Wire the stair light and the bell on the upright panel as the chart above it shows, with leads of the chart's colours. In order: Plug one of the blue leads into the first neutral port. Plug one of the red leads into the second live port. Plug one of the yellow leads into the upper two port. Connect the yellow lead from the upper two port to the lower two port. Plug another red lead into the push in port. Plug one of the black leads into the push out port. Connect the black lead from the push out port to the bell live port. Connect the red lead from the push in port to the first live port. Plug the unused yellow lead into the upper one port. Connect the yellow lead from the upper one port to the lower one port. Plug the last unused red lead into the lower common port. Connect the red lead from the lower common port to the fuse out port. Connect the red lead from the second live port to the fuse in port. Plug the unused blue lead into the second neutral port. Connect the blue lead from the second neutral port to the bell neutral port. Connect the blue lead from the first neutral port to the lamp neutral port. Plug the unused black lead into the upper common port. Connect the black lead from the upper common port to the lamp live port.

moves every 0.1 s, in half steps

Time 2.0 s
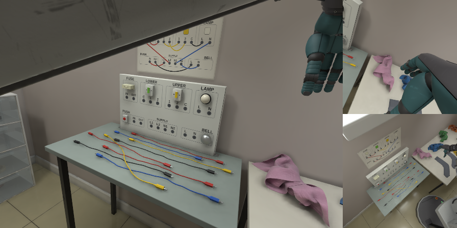C517 R567503328500600500570499572094t515490622i521603619m504605623r487605619l472601598e531464294

R502500501
Rm500499500
Ri498500500m500485501r500493502l500498501
Ri496500500m500461494r500464501l501481507
Ri495500500m501442477r501442485l504457503
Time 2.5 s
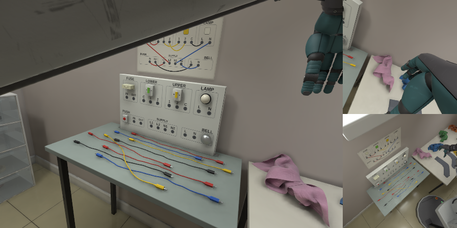C517 R567503328500600500570499572087t515490622i519603619m504580622r487585623l472592603e531464294

Rm502447465r503438464l509439482
Rm502469470r504459461l509450468
Ri499500500m501488483r503482471l507472470
Rm501497493l503492483
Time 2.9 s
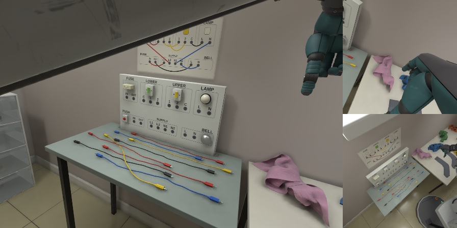C517 R567503328500600500570499572066t515490622i516603619m506537589r491532582l481533575e531464294

hold
Rl501500497 B500502500
Rr500500498 B499509500
Rl501500499 B497518500
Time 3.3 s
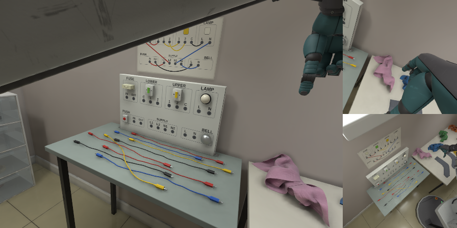C517 R565503330500600501570499572065t515490622i516603619m506537587r491531579l481533571e530464295

B496526500
B495534500
B494541499
B492547499
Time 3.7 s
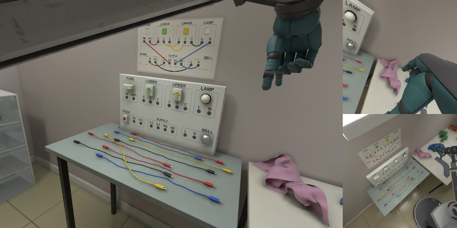C517 R552503339500600501570499571065t515490622i516603619m506537587r491531579l482533571e518464303

B492552500
B491556500
B491558499
B491558499
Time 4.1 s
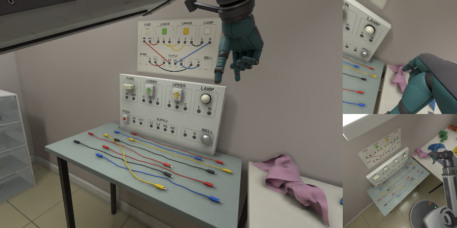C517 R532503353500600500570499571065t515490622i516603619m506537587r491531579l482533571e499464317

B492557500
B492555500
B492552499
B493547499
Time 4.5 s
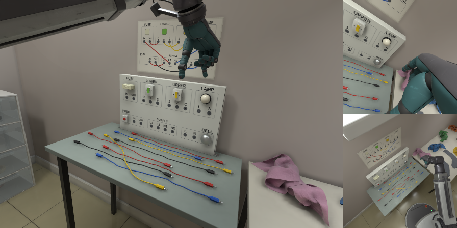C517 R512503367501600500570499571065t515490622i516603619m506537587r491531579l482533571e479464331

B494541500
B495534500
B496526500
B497518500
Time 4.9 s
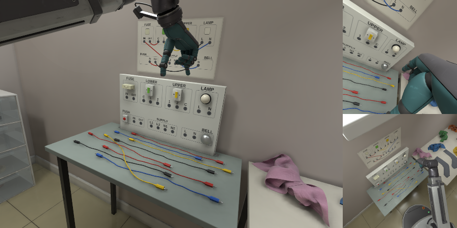C517 R501503376501600500570499571065t515490622i516603619m506537587r491531579l482533571e466464340

B498509500
hold
hold
hold
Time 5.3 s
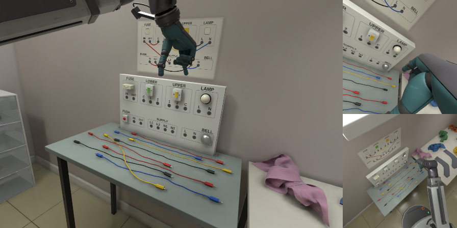C517 R500503376500600500570499571065t515490622i516603619m506537587r491531579l482533571e465464342

hold
R491508513t500502500i500498501
R482516524t500506500i500495501
R471524537t500509500i499492502
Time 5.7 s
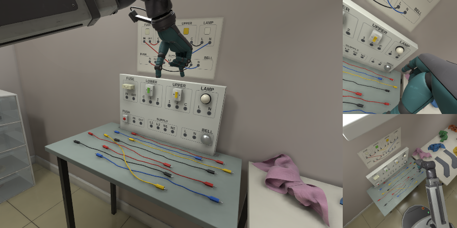C517 R497505380501600500570499571060t515494622i516600620m506537587r491531579l482533571e462466344

R464532548t500511500i499491502
R459544560t500510499i499492502
R457552568t500511492i500492497
R457558575t500511487i500491491
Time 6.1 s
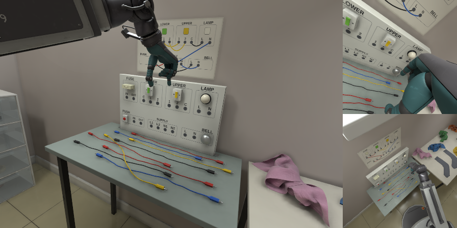C517 R488515393500600500570500571041t515508618i515589621m506537587r491531579l482533571e455473353

R457560575t500509487i501490486
R456560573t501509490i501490486
R453562570t502509494i502490492
R452564564503502503500t501505497i501496496
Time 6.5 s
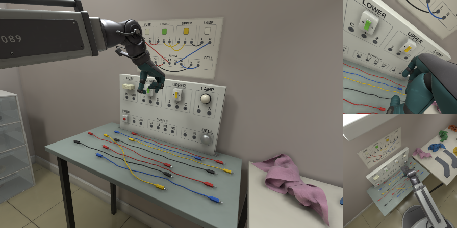C517 R477529409500600500570500571023t517519606i516576606m506537587r491531579l482533571e447484366

R449564560505504505500t501504498i501497499
R448566557508506506500t500503499i500497500
R446568553509506508500t500505499i501494498m500499499r500499498l501500499
R443568549509506510500t500501500i500499500m499500500r500500499l501500500
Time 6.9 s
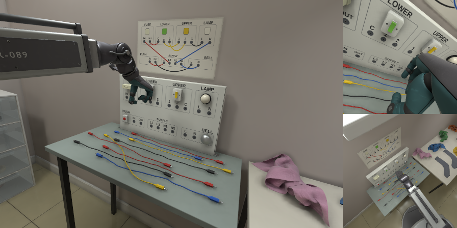C517 R465544422495600505574500568016t517523604i517572605m506536586r491531578l482532570e438496375

R443570548509506510500t500503499i500497499m499500500
R442572546509508510500t500499500i500500501m500500501l500500501
R444572543510508512500
R449570546512508511500
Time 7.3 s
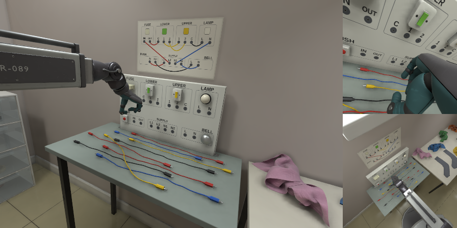C517 R452560432488598513577501563016t517523604i517572605m506536587r491531578l482532571e429509382

R453572553512510511500
R453572555512510511500
R453572555512510513500
R455572554512510513500
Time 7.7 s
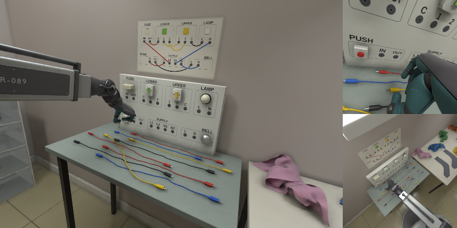C517 R441576444481596522582503557017t517523604i517572605m506536587r491532578l482532571e422523390

R457574552512510513500
R459572551512510513500
R460568549512510513500
R466562543512510513500
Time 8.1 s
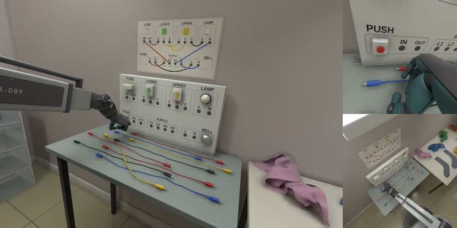C517 R431591456474591532586506551017t517523604i517572605m506536587r491532578l482532571e416537399

R474552534510508512500
R484536523507506509500
R492524515505504505500
R498512507
